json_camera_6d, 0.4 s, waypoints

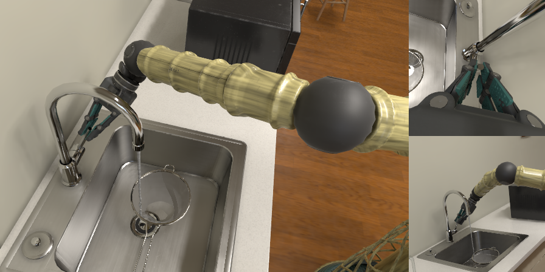R -292 -15 872, -62 74 26, -78 -63 -7, 11. Camera 1719, 13 -65 -75
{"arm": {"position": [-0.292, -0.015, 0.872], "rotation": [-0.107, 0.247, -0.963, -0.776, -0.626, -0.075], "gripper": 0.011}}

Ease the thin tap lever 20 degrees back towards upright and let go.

{"arm": {"position": [-0.298, -0.017, 0.871], "rotation": [-0.138, 0.236, -0.962, -0.799, -0.600, -0.033], "gripper": 0.000}}
